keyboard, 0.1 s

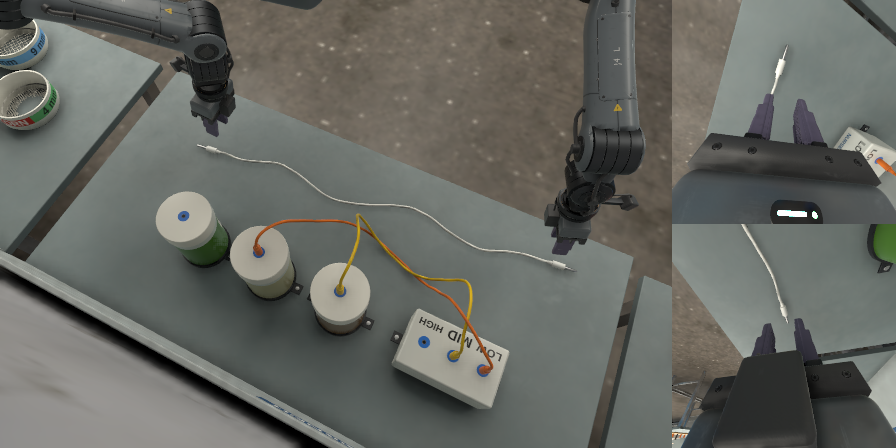R -284 845 612, -17 99 3, -41 -4 -91, 30. L 461 871 328, 17 97 -16, -20 -13 -97, 30. Base. Camera 998, -1 92 39, 100 1 0

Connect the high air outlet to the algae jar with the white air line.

R> a6 f22 w4 i2 j3 L> d3 f15 w1 i1 e2 l3
